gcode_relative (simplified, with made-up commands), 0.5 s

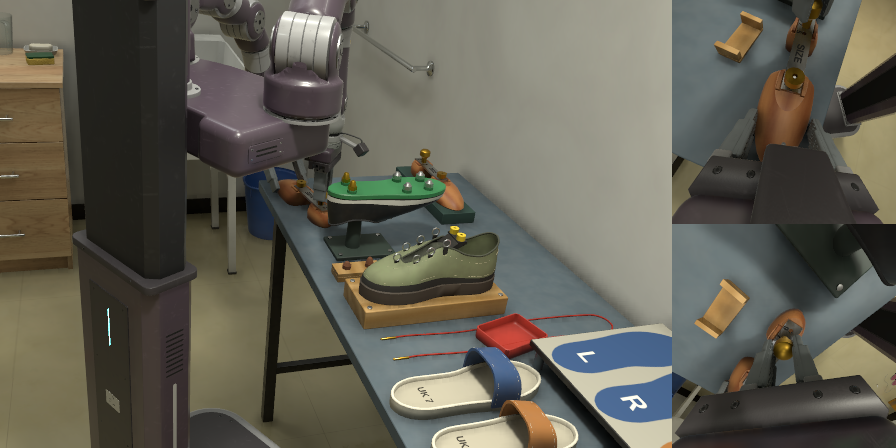R 378 25 872, 0 0 -100, -91 -42 0, 26. L 430 181 824, -18 -69 -71, -97 25 0, 73. Base. Camera -788 -990 1563, 69 57 -44, 67 -74 10

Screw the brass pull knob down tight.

T1 G91 G1 X-0.3 Y-0.7 Z-0.4 A0.3 B0.4 C-63.6 S0.1
